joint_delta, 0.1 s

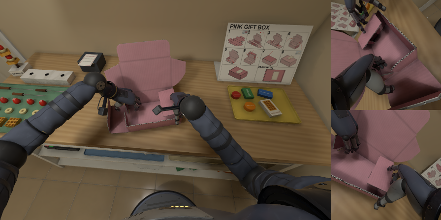R joints 16 16 -32 123 -2 -91 37, 485 -105 82, 12 2 -99, 99 0 12, 76, tips 16 -12 123, 22 113 121, 6 43 74, -12 78 122, -21 39 60. L joints 51 33 -58 90 67 -69 -45, 551 112 45, 20 20 -96, -9 98 18, 64, tips 15 -8 124, 21 -86 125, 4 -86 125, -12 -87 121, -26 -84 111. Torso joints 720. Base. Head -8 54. Camera 114 -10 602, 59 -8 -81, -14 -99 0

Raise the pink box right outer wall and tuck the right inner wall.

R516490506444538476485485t500500500i502486505m500500500r500500500 L500499500499500500500501t499499500i500501500m500499500r500499500l499498499 T499
